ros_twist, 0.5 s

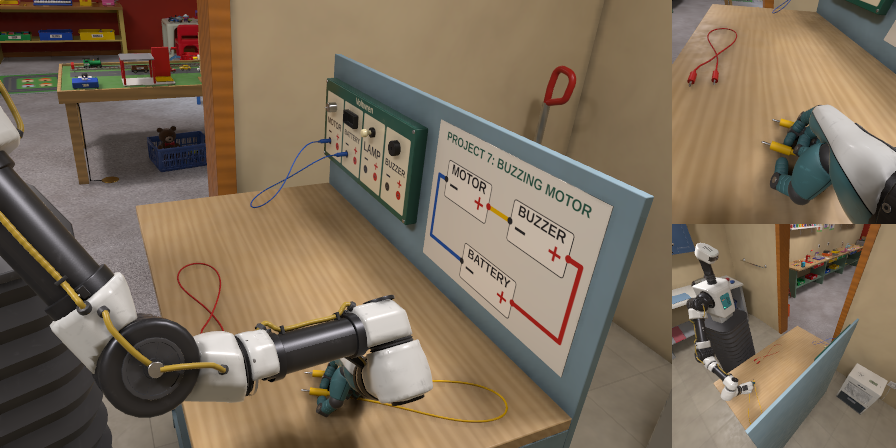R 402 -319 816, -33 37 -87, 74 67 0, 8, tips 17 31 106, 18 64 107, 7 44 74, -10 40 66, -22 39 60. Base. Camera -46 -800 1464, 62 64 -45, 74 -67 5

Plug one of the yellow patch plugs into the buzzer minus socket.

twist: {linear: {x: 0.000, y: 0.000, z: 0.000}, angular: {x: 0.00, y: 0.00, z: 0.00}}
gripper: {position: 0.002}
thumb: {thumb_x: 0.001, thumb_y: 0.003, thumb_z: -0.002}
index: {index_x: 0.001, index_y: -0.008, index_z: 0.000}
middle: {middle_x: 0.000, middle_y: 0.000, middle_z: 0.000}
ring: {ring_x: 0.000, ring_y: 0.000, ring_z: 0.000}
little: {little_x: 0.000, little_y: 0.000, little_z: 0.000}
cmd_vel: {linear: {x: 0.000, y: 0.000}, angular: {z: 0.000}}
